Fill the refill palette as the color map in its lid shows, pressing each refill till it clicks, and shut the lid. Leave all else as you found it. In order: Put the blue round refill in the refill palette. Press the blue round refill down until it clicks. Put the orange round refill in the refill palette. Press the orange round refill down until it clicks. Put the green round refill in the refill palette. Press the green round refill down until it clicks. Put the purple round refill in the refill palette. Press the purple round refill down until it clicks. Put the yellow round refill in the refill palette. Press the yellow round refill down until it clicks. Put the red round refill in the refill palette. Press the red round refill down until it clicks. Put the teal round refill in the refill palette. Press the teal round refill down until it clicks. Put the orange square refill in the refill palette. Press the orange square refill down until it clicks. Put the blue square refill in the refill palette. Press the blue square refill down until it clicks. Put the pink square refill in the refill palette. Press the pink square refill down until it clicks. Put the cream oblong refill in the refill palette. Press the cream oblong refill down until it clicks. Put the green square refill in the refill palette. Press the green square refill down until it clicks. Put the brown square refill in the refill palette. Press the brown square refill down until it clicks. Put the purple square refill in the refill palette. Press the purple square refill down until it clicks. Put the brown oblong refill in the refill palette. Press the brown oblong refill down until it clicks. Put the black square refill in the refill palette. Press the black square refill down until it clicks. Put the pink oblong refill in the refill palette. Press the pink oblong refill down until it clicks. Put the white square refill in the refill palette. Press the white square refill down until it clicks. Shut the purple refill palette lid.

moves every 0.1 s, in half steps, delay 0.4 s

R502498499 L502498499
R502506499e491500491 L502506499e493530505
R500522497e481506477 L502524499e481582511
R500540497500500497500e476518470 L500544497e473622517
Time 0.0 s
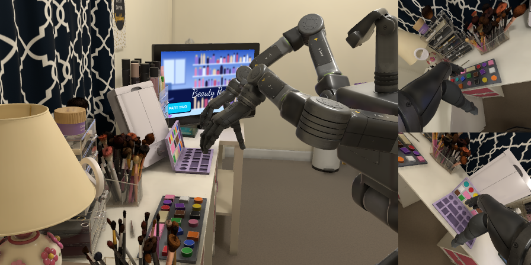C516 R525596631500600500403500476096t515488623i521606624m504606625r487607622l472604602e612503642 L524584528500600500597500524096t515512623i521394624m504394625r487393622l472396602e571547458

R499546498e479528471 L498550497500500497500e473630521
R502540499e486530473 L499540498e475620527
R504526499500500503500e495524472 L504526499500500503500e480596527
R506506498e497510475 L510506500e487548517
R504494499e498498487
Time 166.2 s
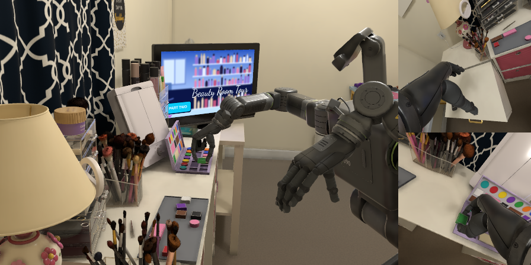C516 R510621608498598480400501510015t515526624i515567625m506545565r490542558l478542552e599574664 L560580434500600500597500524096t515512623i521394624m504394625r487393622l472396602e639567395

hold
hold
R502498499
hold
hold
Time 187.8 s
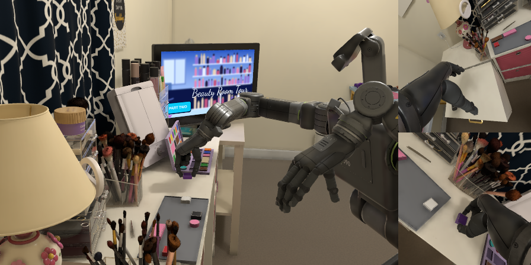C516 R497621569500600499400500491015t515526625i515566625m507545565r490541558l478541552e560575642 L560580434500600500597500524096t515512623i521394624m504394625r487393622l472396602e639567395

R514498613500510500500
R513498611500510500500
R513498611500508500500
R513498611500508500500
R514498613503508500500
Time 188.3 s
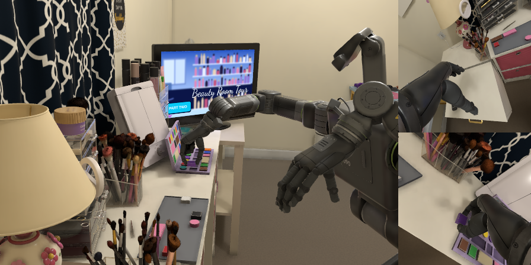C516 R500621600500600500400500498015t515526625i515566625m507545565r490542557l478541552e580575657 L560580434500600500597500524096t515512623i521394624m504394625r487393622l472396602e639567395

R513498611503506500500
R514496613500506500500e548502512
R514496613
R514498613500502500500
R512504607
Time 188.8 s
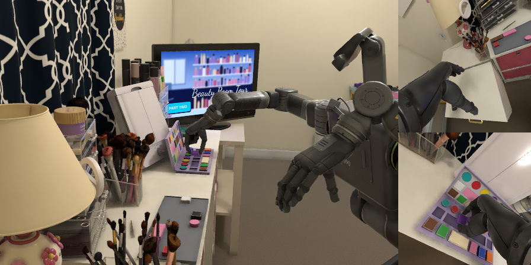C516 R503621630500600500400500506015t515526625i515566625m507545565r490542557l478541552e598574664 L560580434500600500597500524096t515512623i521394624m504394625r487393622l472396602e639567395

R511514595501502502500
R509526572
R505536538
R503532510
hold
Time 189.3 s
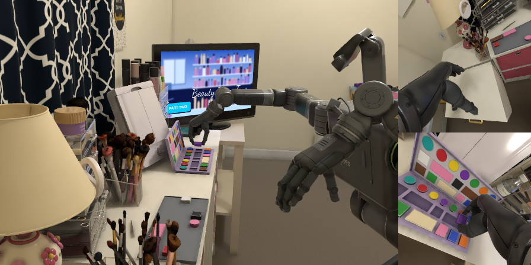C516 R506622660501600500400501509015t515526625i515566625m507545565r490542557l478541552e608573666 L560580434500600500597500524096t515512623i521394624m504394625r487393622l472396602e638567395

R500500497
hold
hold
hold
hold
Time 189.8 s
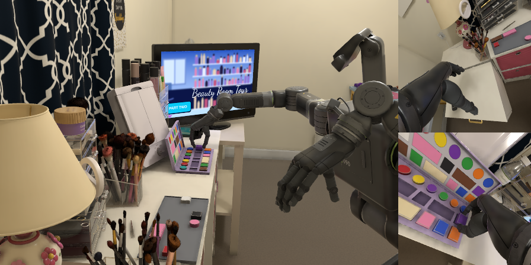C516 R507629670500600500400500510015t515526625i515566625m507545565r490542557l478541552e609573666 L560580434500600500597500524096t515512623i521394624m504394625r487393622l472396602e638567395

R501496494
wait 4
R503498500500502500500
hold
R502500499t501506499i501495499
Rt500502500i500498500
R502500499t500499500i500501500
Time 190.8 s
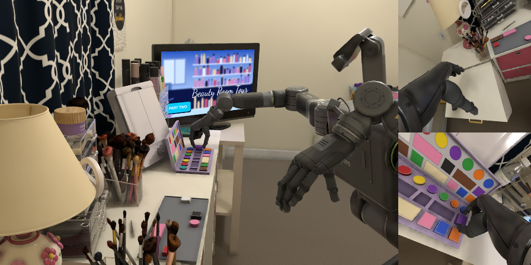C516 R507629669500600500400500510015t515526625i515566625m507545565r490542557l478541552e609573666 L560580434500600500597500524096t515512623i521394624m504394625r487393622l472396602e638567395

Rt500499500i500501500
Rt500498500i500502500
Rt500497500i500502500
Rt500494500i500503500
hold
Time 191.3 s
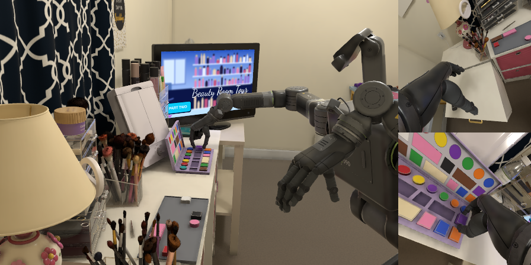C516 R507629669500600500401500511016t515525625i515567626m507545565r490542557l478541552e609573666 L560580434500600500597500524096t515512623i521394624m504394625r487393622l472396602e638567395

Rt500493500
Rt500498500i500502500
Rt500499500i500502500
Rt500501500
Ri500502500
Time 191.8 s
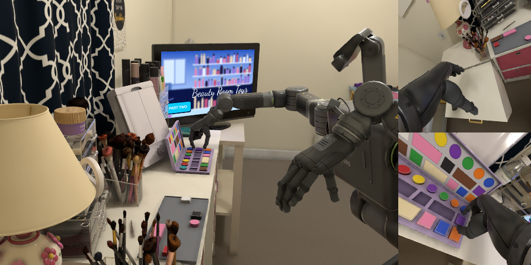C516 R507630669500600500401500511020t515522624i515570626m507545565r490542557l478541552e609573666 L560580434500600500597500524096t515512623i521394624m504394625r487393622l472396602e638567395

hold
Rt500501500i500502500
R499496498
R502486499t500501500i500502500
R504478499499500498500t500501500m500500501r500500501l500500501
R518480497499498488500t500501500m500499505r500499504l500499504
R531492495498498480500i500499500m500499507l500499503
R529504496498498484500t500501500
R519514499m500500504r500500502l500500502e508506501
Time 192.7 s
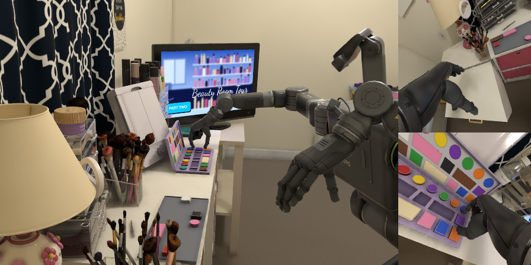C516 R507629669500600500401500511024t515520624i516572625m507545565r490542557l478541552e609573666 L560580434500600500597500524096t515512623i521394624m504394625r487393622l472396602e638567395

R510520500
R504522502r500500502
R505528504i499501500r500500502l501500502
R506530505
R509530506i499502501r500500502
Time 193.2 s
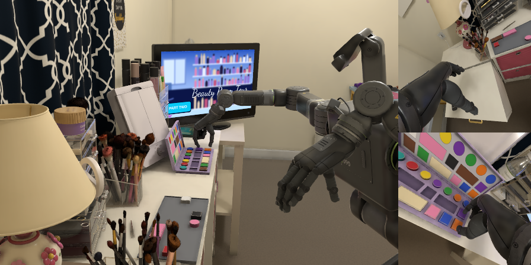C516 R513628669511599499401511509022t515521624i516572625m507543572r490541561l478540556e610573666 L560580434500600500597500524096t515512623i521394624m504394625r487393622l472396602e638567395

Rl500500501
Ri499504502r500499501l500499501
hold
R508526504i500505502
R507510503
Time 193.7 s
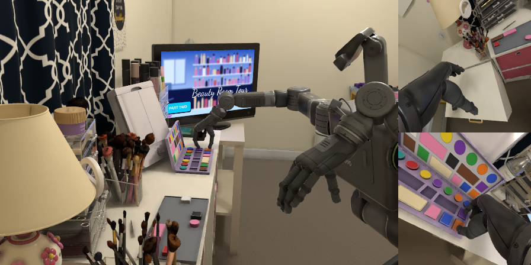C516 R513629669507600499401507509020t515521624i515570624m507543573r490541564l479540558e610573666 L561580433500600500597500524096t515512623i521394624m504394625r487393622l472396602e639567395

R503488498t500497500i500508502m499500501
R497464482t500496500i499509501r500500501
R491446460
R488458428i500500499
R484480401500500500500i500497499
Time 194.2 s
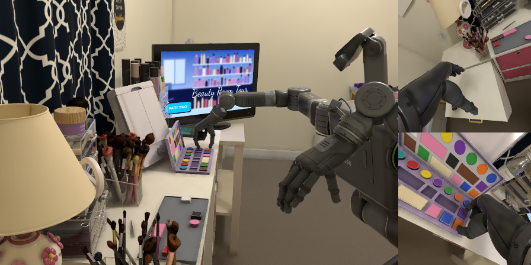C516 R513629669508600499401508509021t515521624i515572625m507543573r490540565l479539559e611574666 L561580434500600500597500524096t515512623i521394624m504394625r487393622l472396602e638567395

R478494390497500500500
R477498389494500502500
R478498390492500503500i500499500
R480498389491502504500
R480498389490502503500
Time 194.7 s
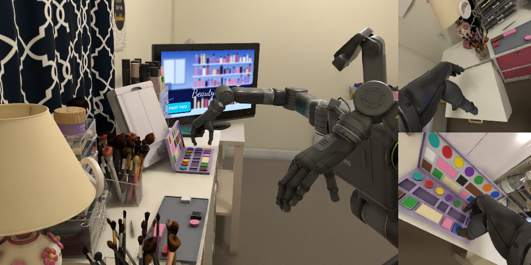C516 R510621652510599499401510509028t515517624i515577625m506543574r490540566l479539559e607573666 L560580434500600500597500524096t515512623i521394624m504394625r487393622l472396602e638567395

R481498391490500503500
R481498391491500504500
R481498391491500504500
R481498391490502503500e437504474
R479498392490502503500e432500467
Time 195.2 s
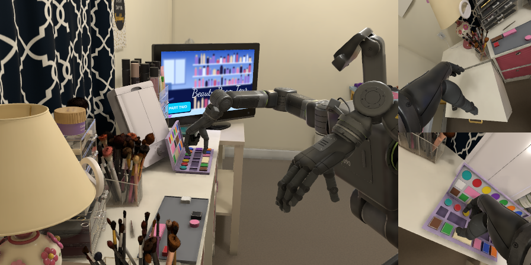C516 R504621622508599491401509510028t515517624i515577625m506543574r490540566l479539559e595574663 L560580434500600500597500524096t515512623i521394624m504394625r487393622l472396602e638567395

R479496392491500504500e431500461
R481498391491500504500
R482498392491502504500
R481498394491502504500
R481498394491500504500
